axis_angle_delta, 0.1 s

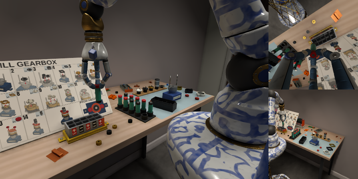R 414 286 187, 0 -1 -100, 77 63 -1, 15, tips 0 -15 146, 14 8 146, -13 8 146. Base. Camera -84 436 332, 81 -50 -30, -52 -85 2

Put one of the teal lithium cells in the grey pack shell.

position: 1.0 6.0 -1.3; rotation: 0.90 -0.45 0.00 1.1; gripper: 0.0; thumb: 0.0 1.6 -0.8; index: -1.9 -1.2 -1.2; middle: 1.9 -1.1 -1.2
base: 0.0 0.0 0.0
